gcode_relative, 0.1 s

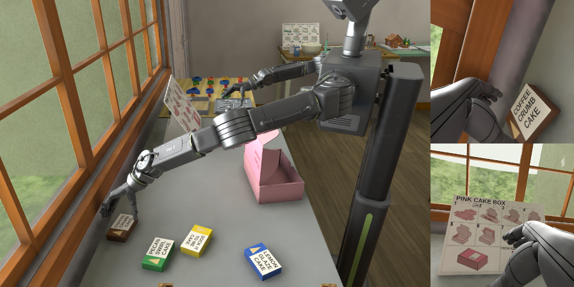R 555 -198 197, 20 64 -74, 95 6 31, 81, tips 13 -10 103, 17 89 104, 3 89 105, -11 91 103, -24 88 86. L 608 563 64, -10 41 -91, -97 -24 0, 80, tips 13 6 104, 18 -86 105, 3 -88 105, -11 -88 102, -24 -87 86. Base. Camera 17 1076 706, 39 -79 -48, -90 -44 -2

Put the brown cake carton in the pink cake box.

T1 G91 G1 X0.5 Y0.1 Z-0.3
T2 G91 G1 X0.3 Y0.1 Z-8.8 A0.0 B0.0 C0.0 S74.6
T2 M100 (index) -0.1 1.4 -0.2
T2 M100 (middle) 0.0 2.0 0.0
T2 M100 (ring) 0.1 1.3 0.1
